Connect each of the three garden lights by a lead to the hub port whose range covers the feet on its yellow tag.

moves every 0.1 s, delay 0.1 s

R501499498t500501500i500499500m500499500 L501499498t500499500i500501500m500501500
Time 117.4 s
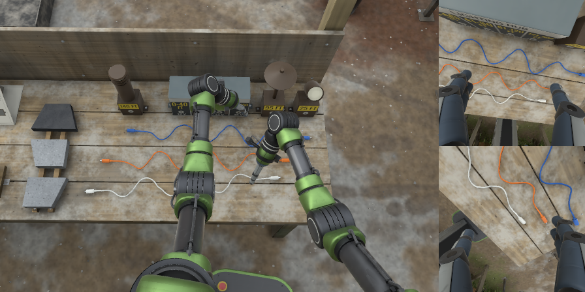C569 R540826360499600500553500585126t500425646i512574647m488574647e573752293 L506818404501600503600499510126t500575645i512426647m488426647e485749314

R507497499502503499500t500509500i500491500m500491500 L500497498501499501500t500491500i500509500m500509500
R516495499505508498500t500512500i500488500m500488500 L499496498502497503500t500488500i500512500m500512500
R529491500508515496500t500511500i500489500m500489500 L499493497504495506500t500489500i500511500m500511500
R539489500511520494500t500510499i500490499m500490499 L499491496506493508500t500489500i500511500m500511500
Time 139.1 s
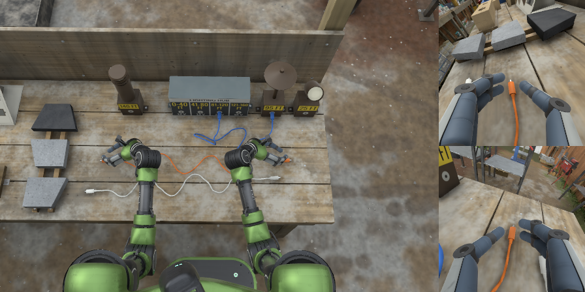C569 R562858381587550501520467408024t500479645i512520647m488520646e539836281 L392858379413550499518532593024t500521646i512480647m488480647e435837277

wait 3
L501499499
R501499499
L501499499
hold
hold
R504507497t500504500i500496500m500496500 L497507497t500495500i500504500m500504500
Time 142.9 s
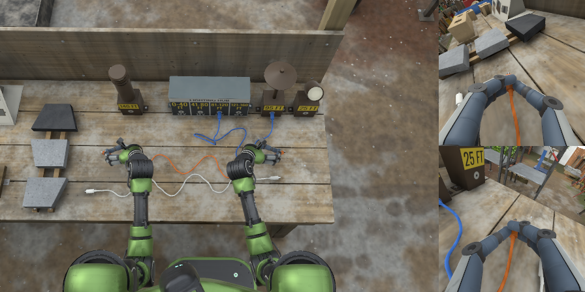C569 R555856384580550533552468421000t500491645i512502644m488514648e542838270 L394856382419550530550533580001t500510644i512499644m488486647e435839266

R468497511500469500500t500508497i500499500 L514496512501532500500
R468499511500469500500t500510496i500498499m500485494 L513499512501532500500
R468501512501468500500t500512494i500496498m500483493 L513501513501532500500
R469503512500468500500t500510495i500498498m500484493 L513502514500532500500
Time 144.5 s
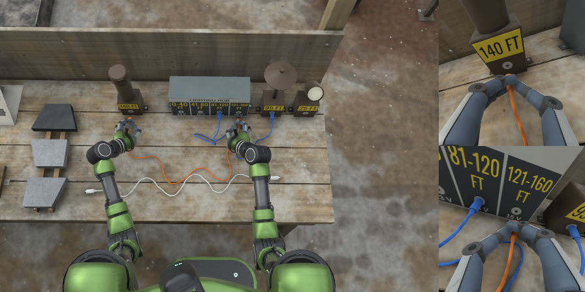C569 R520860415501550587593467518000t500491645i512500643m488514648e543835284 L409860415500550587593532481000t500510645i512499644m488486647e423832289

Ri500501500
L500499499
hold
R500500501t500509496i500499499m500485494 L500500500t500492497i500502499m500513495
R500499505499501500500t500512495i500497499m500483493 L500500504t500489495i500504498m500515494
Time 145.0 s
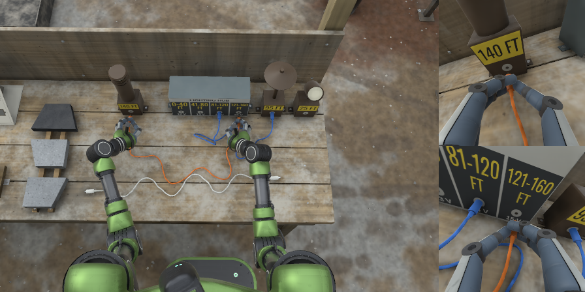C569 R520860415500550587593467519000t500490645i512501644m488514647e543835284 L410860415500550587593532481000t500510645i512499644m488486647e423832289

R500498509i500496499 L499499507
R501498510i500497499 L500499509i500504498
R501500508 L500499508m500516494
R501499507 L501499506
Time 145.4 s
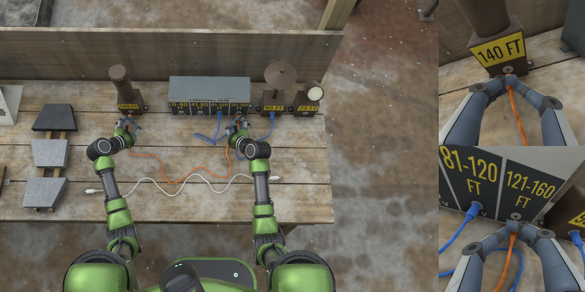C569 R520860418501551586593467518000t500491645i512500643m488514647e543834288 L409860418500550587593532481000t500509644i512501643m488486647e422831292

R500499506 L501499505
R500500505 L501499505
R500500506t500513494i500497498m500481492 L501499507
R500500508t500516492i500494497m500479490 L501499508t500487494i500505497m500518492
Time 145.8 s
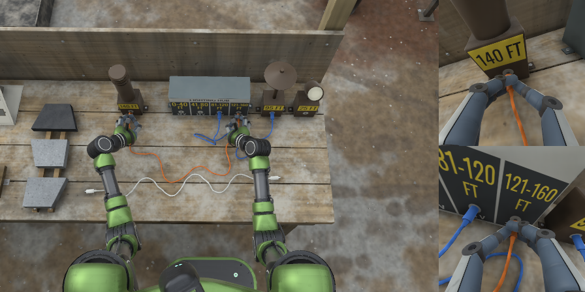C569 R520860420501551586593467518000t500491645i512500643m488514647e543833290 L409860420500550586593532481000t500509644i512501643m488486647e422830294

R500500510t500519490i500492496m500476489 L501500509t500484492i500508496m500521491
R500499511t500521488i500490494m500474487 L501500510t500481490i500510495m500523489
R500499511t500524487i500489494m500472486 L501500511t500478488i500511494m500525488
R500499512t500526484i500488492m500470484 L501499512t500476486i500512492m500527486
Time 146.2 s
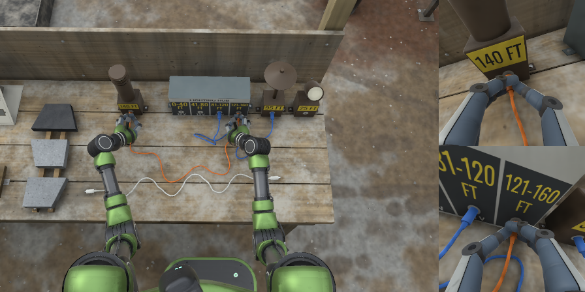C569 R519860421501551586593467518000t500492644i512497642m488514647e542832291 L410861421500551586593532481000t500509644i512503642m488487646e421829295

R500500512t500528482m500472487 L500499512t500475485i500513492m500528485
R500500510i500489493 Lt500474483m500526488
Rm500472487 Lt500474484i500512493
R501499505 L501500504
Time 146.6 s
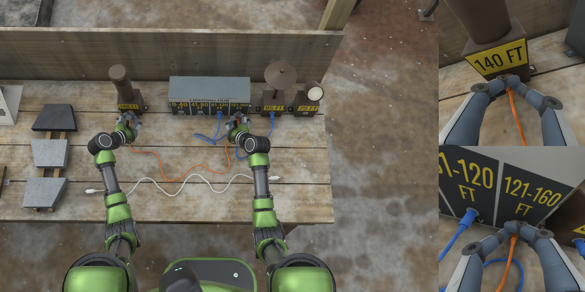C569 R519860422501551586593467518000t500493643i512496641m488515647e542832293 L410860422500551586593532481000t500508643i512504641m488486646e421829296

R501499502 L501500501
R501499501 L500500501
L500500501
hold
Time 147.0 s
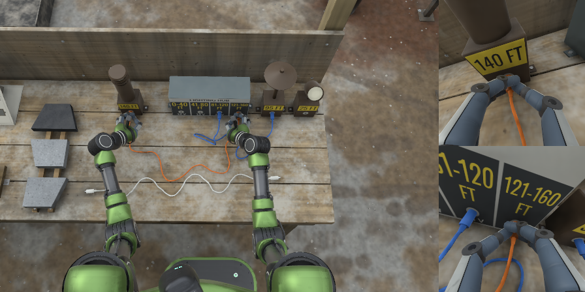C569 R519860422501551586593467518000t500493643i512496641m488515647e542832292 L410860422500551586593532481000t500508643i512504641m488486646e421829296

hold
R500500501t500514493i500495497m500485495 L500500501t500487494i500506497m500514495
R500500500t500499500i500499500m500499500 L500500499t500501500i500501500m500501500
Rt500499500i500501500m500501500 Lt500501500i500499500m500499500
Rt500498500i500502500m500502500 Lt500502500i500497500m500497500
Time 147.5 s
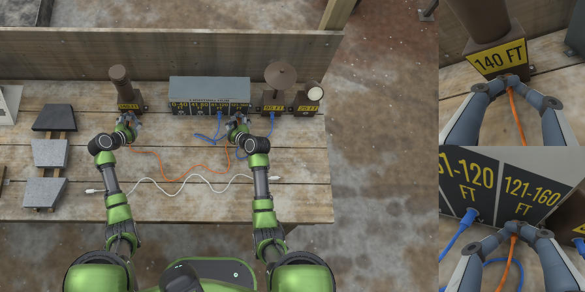C569 R519860422501551586593467518000t500491644i512497642m488516648e542832291 L410860422500550586593532481000t500510644i512503642m488485647e421829295

Rt500497500i500504500m500503500 Lt500503500i500496500m500497500
Rt500492500i500514502m500507499 Lt500508501i500486502m500493500
R501499499t500491501i500517504m500507499 Lt500509501i500482503m500493500
R501497497t500492501i500516504m500504499 L500497498i500483504m500497500
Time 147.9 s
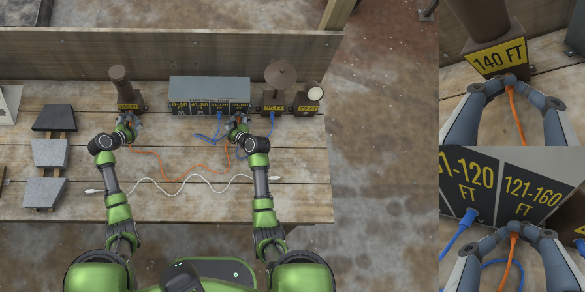C569 R519861423501551586593467518013t500484644i512508643m488522647e542832291 L410861422500550586593532481013t500516644i512493643m488479647e421829295

R502489492500503501500t500495501i500511503m500499500 L500488491500497500500t500504501i500489503m500501500
R503481485500506500500t500497501i500507502m500497500 L498480482500492500500t500502501i500494502
R506475473500513500500 L495474468500485500500i500496501
R509473463500519500500 L492473456500478500500
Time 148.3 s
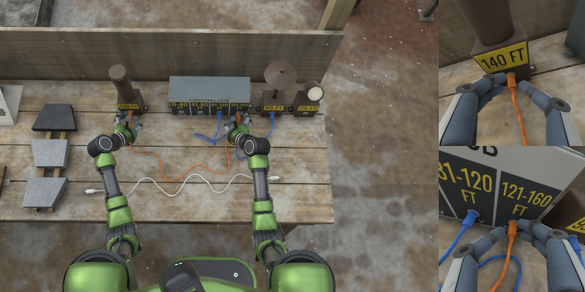C569 R520856418507551586594467512023t500480645i512519646m488521647e542834287 L408856417493551586594532488023t500521645i512482646m488479647e423832289

R512477456500524500500 L489477448501473500500
R515481454500527500500i500501500 L487481446501470500500
R517487455501529500500 L485487447501469500500
R518491456501529500500 L484491449500468500500
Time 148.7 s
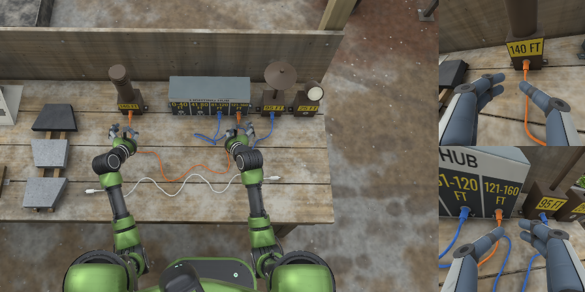C569 R526849403532551580593467484024t500479645i512520646m488520647e542837274 L403849399465550579593532520023t500521645i512480647m488480647e430838271

R518494458501529500500 L484495450500468500500
R519496459501529500500 L483496451500468500500
R519498459500530500500 L483498451500468501500
R519499459500530500500 L483499452500468501500
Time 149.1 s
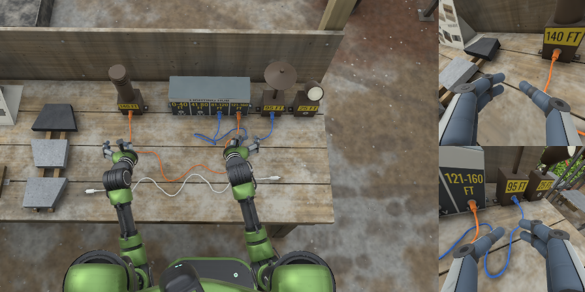C569 R533848389557551565582468453024t500479645i512520646m488520647e542839266 L397848382439551561579532552023t500521645i512480647m488480647e435839258

R519501461500530499500 L483500452500468500500
R520502462500529499500 L482501453501468500500
R520505463500529499500 L482504454501468500500
R521507464501529500500 L481506456500468501500
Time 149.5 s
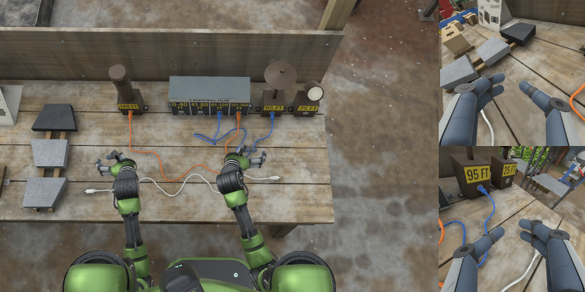C569 R540848375576550542562467428024t500479645i512520646m488520647e542839263 L391848365421550534554532578023t500521645i512480647m488480647e436839250

R519510468501527500500 L482510460500470501500
R518512473500524500500 L482512465500472500500
R516515479500520500500 L484515471500476500500
R514517485500517500500 L486516478500480500500
